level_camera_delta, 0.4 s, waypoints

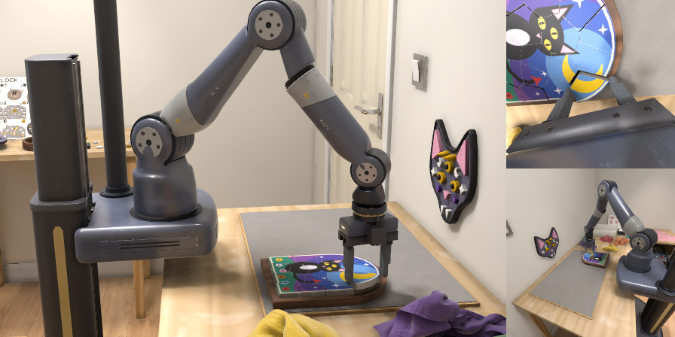R 227 551 1211, 0 100 0, 95 0 31, 68. Base. Camera 611, 0 26 97, 100 1 0

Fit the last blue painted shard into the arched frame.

R496508503500500500495 B500500500
